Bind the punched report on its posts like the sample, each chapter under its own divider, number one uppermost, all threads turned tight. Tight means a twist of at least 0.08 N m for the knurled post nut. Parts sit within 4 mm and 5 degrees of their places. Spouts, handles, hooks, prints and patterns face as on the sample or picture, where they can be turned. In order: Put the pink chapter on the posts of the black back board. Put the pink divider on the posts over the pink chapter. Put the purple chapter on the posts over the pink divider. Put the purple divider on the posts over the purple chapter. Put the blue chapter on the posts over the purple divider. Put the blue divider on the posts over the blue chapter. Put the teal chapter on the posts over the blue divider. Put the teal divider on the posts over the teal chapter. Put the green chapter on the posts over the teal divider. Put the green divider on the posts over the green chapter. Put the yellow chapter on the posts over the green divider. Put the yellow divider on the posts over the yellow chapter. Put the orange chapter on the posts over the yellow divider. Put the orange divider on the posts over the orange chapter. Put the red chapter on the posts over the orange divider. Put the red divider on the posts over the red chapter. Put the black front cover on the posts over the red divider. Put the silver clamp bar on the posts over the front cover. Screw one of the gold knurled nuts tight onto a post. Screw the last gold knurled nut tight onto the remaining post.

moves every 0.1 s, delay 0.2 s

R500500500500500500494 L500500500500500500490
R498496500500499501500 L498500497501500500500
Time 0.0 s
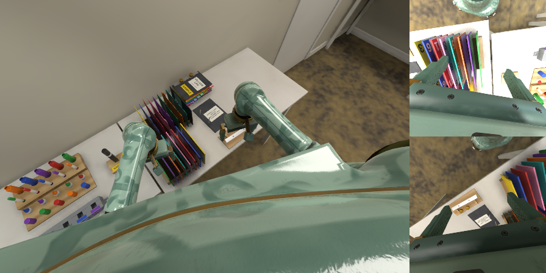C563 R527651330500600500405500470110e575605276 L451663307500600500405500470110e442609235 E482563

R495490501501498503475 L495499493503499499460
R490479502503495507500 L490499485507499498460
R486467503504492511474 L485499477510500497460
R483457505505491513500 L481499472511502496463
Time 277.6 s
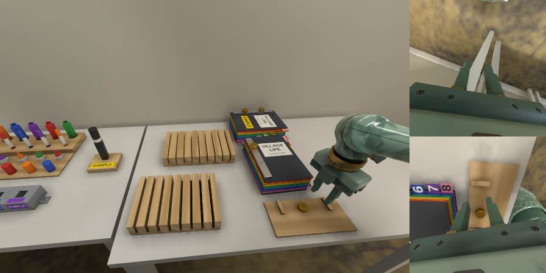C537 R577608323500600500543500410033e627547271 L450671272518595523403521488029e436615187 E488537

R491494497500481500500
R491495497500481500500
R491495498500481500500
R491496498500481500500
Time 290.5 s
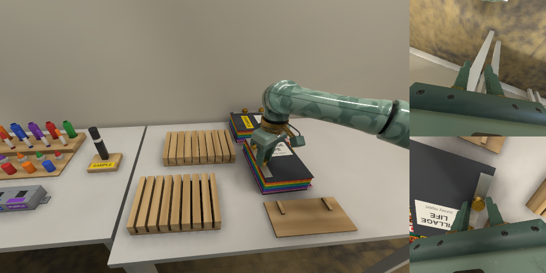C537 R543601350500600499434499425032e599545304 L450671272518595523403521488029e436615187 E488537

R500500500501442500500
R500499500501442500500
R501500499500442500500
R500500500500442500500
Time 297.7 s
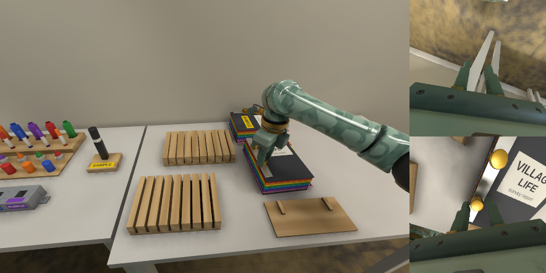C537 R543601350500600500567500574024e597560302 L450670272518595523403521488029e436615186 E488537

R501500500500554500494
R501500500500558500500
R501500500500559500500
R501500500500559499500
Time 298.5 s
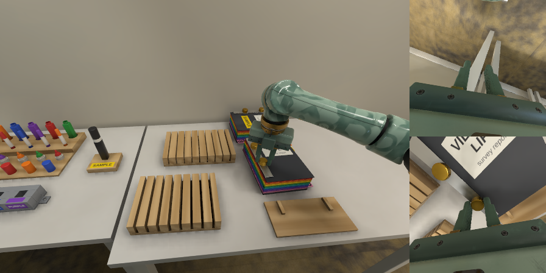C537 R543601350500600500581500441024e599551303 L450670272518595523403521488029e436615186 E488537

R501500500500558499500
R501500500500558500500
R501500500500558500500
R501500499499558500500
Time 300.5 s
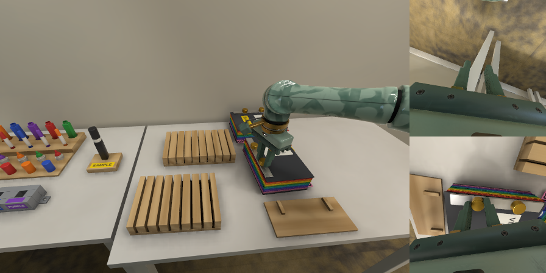C537 R543601350500600500455500590024e598534304 L450670272518595523403521488029e436615186 E488537

R500500499500467500508
R500500500500453500500
R500500500500446500500
R500500500500443500500
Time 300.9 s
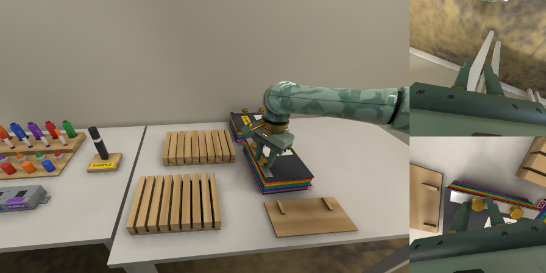C537 R543601350500600500431500572032e599536304 L450670272518595523403521488029e436615186 E488537

R500499500500442500500
R500499500500442500500
R500500500500442500500
R501500499500442500500
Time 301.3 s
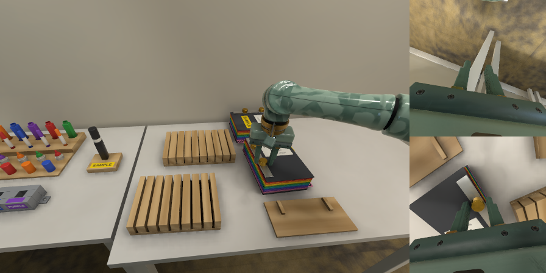C537 R543601350500600500400500499032e599541304 L450670272518595523403521488029e436615186 E488537

R501499499500442500500
R500499500500442500500
R500500500500442500500e499506500
R500500500500442500500
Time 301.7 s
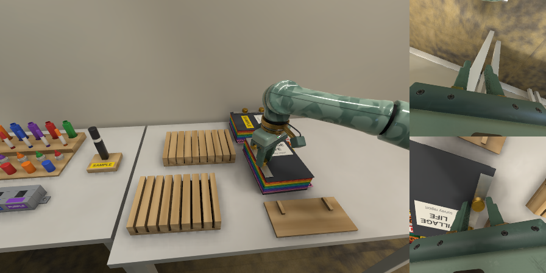C537 R544601350500600500434500425032e599545303 L450670272518595523403521488029e436615186 E488537

R500500500500442500500
R499500499500442500500
R500500500501442500500
R500499500501442500500
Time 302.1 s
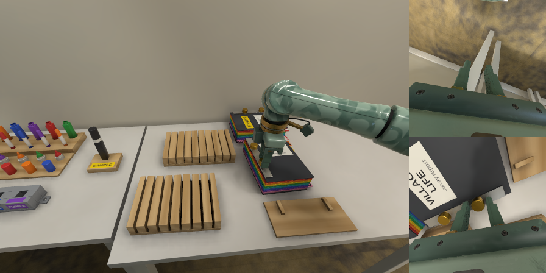C537 R543601350500600499511499401032e599548304 L450671272518595523403521488029e436615187 E488537

R500499499500442500500
R500500499500442500500
R500500500500442500500
R500500500500442500500
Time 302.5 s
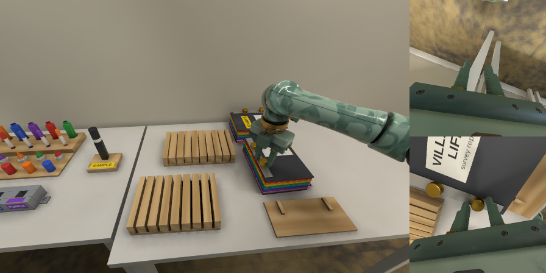C537 R543601350500600500581500441032e598552303 L450671272518595523403521488029e436615187 E488537

R500499500500442500500
R500499500500442500500
R500500500500444500500
R500500499500449500500
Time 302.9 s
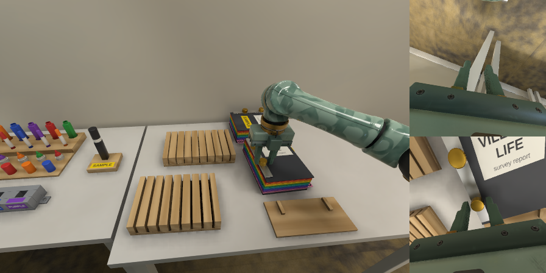C537 R543601350500600500598500520032e597557303 L450671272518595523403521488029e436615186 E488537

R500500499500460500488
R500499500500491500500
R500500500500523500500
R500500500500545500500
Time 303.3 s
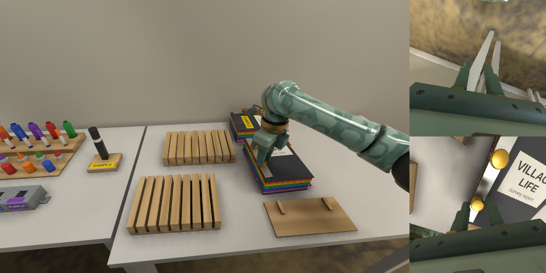C537 R543601350500600500567500575024e597560303 L450671272518595523403521488029e436615187 E488537

R501500500500554500495
R501500500501558500500
R501500500500558500500
R501500500500558500500
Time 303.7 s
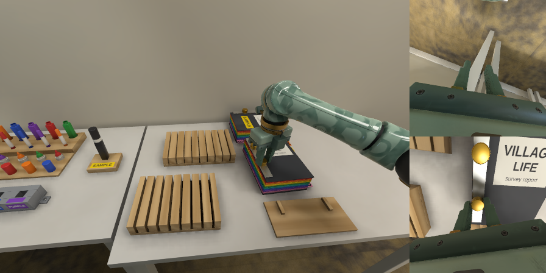C537 R543601350500600500598500520024e598555303 L450671272518595523403521488029e436615187 E488537

R501500500500558499500
R501500500500558499500
R501500500500558500500
R501500500500558500500
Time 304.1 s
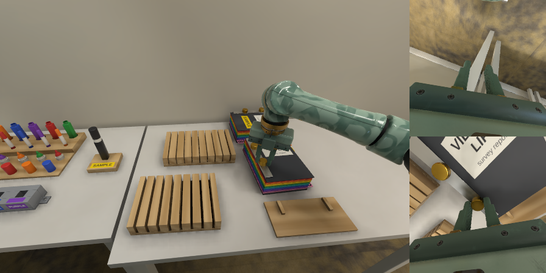C537 R543601350500600500581500441024e599551303 L450671272518595523403521488029e436615187 E488537

R501500500500558499500
R501500500500558499500
R501500500500558500500
R501500499500558500500
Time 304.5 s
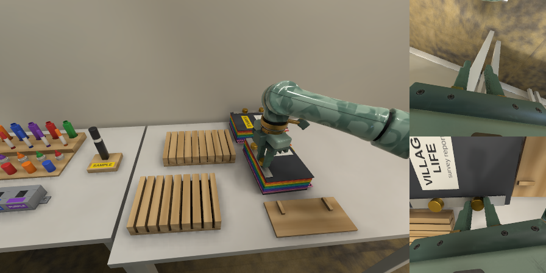C537 R543601350500600500511500401024e599547304 L450671272518595523403521488029e436615187 E488537

R501500499500558500500
R501500499499558500500
R501500499499558500500
R501500499500558500500
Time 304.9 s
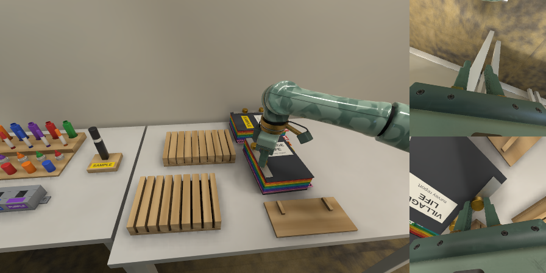C537 R543601350500600500434500425024e599543304 L450671272518595523403521488029e436615186 E488537

R501500499500558500500
R500500499499558500500
R500500499499558500500
R500500499500558500500
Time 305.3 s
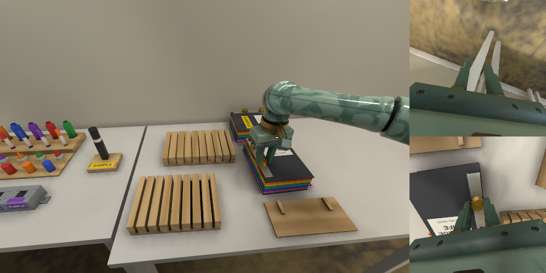C537 R543601350500600500400500499024e599539304 L450671272518595523403521488029e436615187 E488537

R500500499500557500500
R500500499500551500500
R500500499500542500500
R500500499500525500500
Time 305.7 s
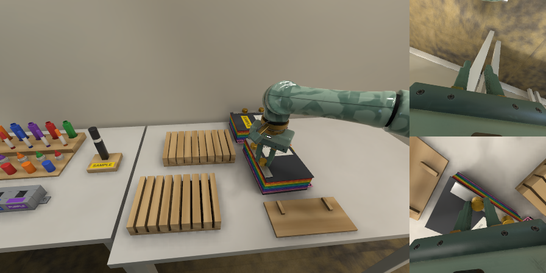C537 R543602350499600500431500572024e599535304 L450671272518595523403521488029e436615187 E488537

hold
hold
R500500499499500500500
hold
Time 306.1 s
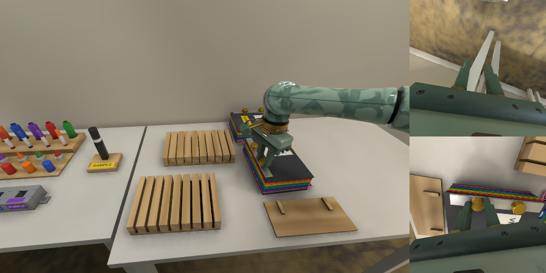C537 R543602350500600500455499590024e598534304 L450671272518595523403521488029e436615186 E488537

R500500499500500500500
hold
hold
R500500499500484500510
R500500499500467500508
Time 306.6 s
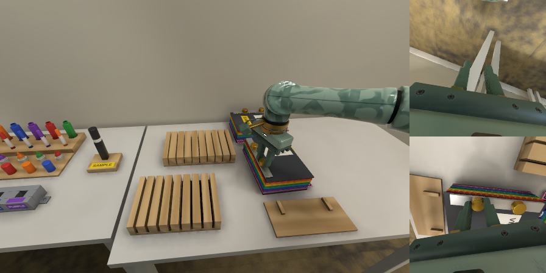C537 R543602350500600500456500590024e598534304 L450671272518595523403521488029e436615186 E488537

R500500499500453500500
R500499500500446500500
R500499500500442500500
R500499500500442500500
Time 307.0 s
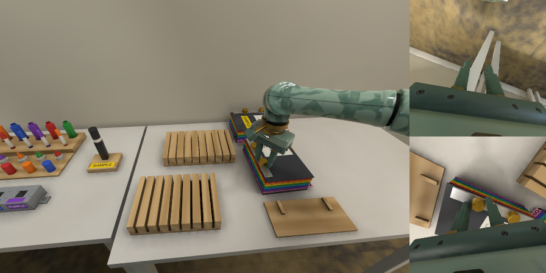C537 R543602350500600500418500557032e599538304 L450671272518595523403521488029e436615187 E488537

R500500500500442500500
R500500500500442500500
R500500500500442500500
R500500500500442500500
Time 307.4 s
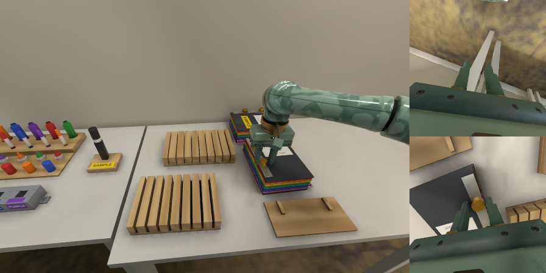C537 R543602350500600499402500478032e599542304 L450671272518595523403521488029e436615187 E488537

R500500499500442500500
R500499499500442500500
R500499499500442500500e501505499
R500500500500442500500
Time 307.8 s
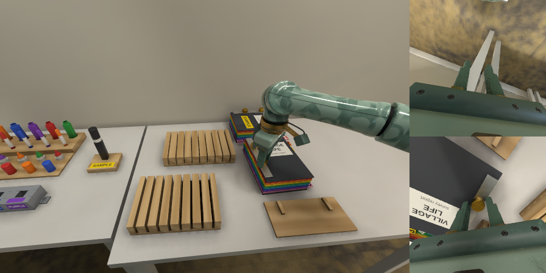C537 R543602350500600499451499413032e599546304 L450671272518595523403521488029e436615186 E488537

R500500500500442500500
R500500500500442500500
R500500500500442500500
R500500500500443500500
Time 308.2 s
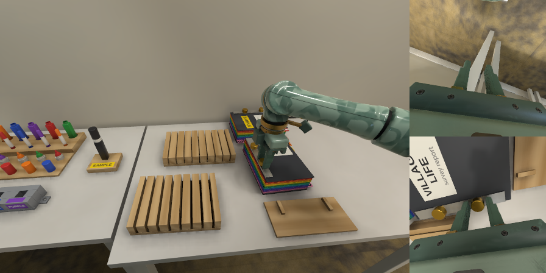C537 R543601350501600499531499405032e599549303 L450670272518595523403521488029e436615186 E488537

R500499500500442501500
R500499499500442501500
R500500499500442500500
R500500500501442500500
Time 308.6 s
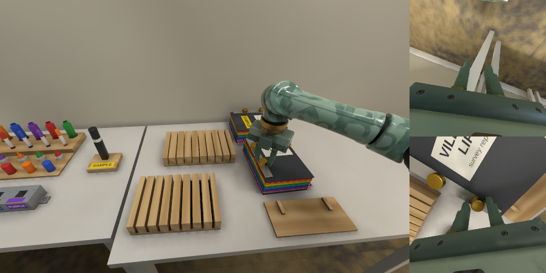C537 R543601350500600500591500459032e598553303 L450670272518595523403521488029e436615186 E488537

R500500500501442500500
R500500500500444500500
R500500499500449500500
R500499500500460500486
